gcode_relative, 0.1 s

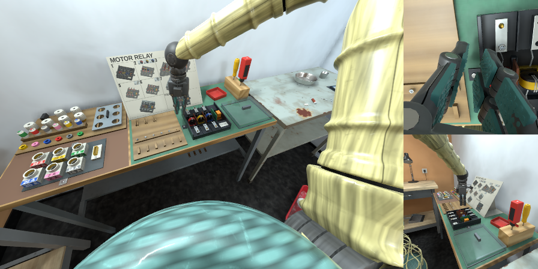R 668 -35 85, 1 6 -100, -24 -97 -6, 18. Camera 127 -18 483, 66 -15 -74, -22 -98 0

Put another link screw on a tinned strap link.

G91 G1 X-6.4 Y6.3 Z-0.5 A-0.3 B0.3 C-4.0 S17.7
